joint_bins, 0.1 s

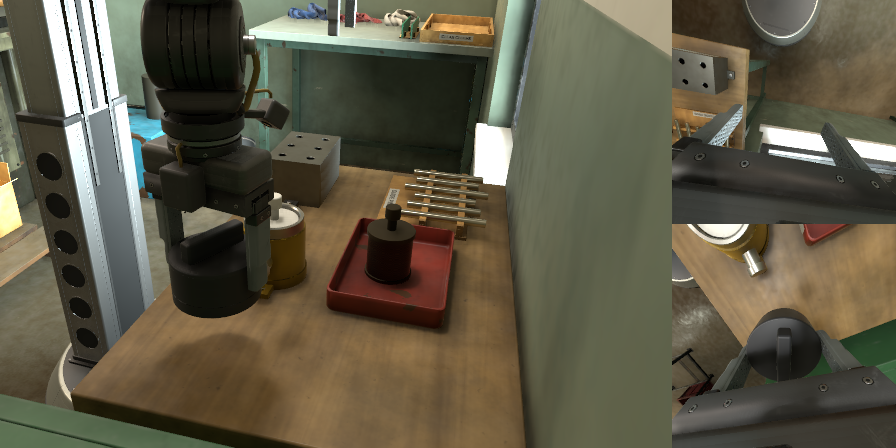R joints 93 57 -126 73 -58 11 -152, 506 -566 111, 0 0 -100, 99 -16 0, 87. L joints 104 17 -108 117 -72 6 -171, 442 118 242, 0 0 -100, 0 100 0, 110. Torso joints 882. Camera 738 -982 403, -23 85 -47, 96 27 4

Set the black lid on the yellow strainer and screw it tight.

137 127 127 140 121 126 127 167 128 128 128 128 128 128 128 255 128
